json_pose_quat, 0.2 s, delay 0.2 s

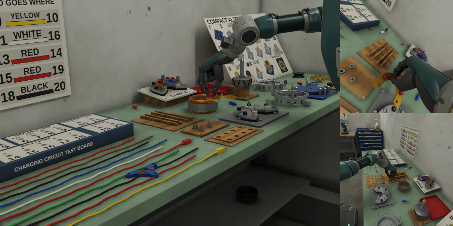R 585 -201 84, 2 0 -100, 98 18 2, 4, tips 17 39 123, 22 53 122, 7 63 126, -11 43 56, -22 42 50. Base. Camera -178 815 368, 66 -71 -27, -74 -67 -4
{"arm": {"position": [0.585, -0.201, 0.084], "rotation": [0.006, 0.642, 0.767, 0.006], "gripper": 0.004, "thumb": [0.017, 0.039, 0.123], "index": [0.022, 0.053, 0.122], "middle": [0.007, 0.063, 0.126], "ring": [-0.011, 0.043, 0.056], "little": [-0.022, 0.042, 0.050]}, "base": [0.000, 0.000, 0.000]}

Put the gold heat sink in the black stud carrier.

{"arm": {"position": [0.525, -0.276, 0.084], "rotation": [0.003, 0.658, 0.753, 0.005], "gripper": 0.000, "thumb": [0.020, 0.068, 0.107], "index": [0.021, 0.046, 0.119], "middle": [0.006, 0.045, 0.117]}}
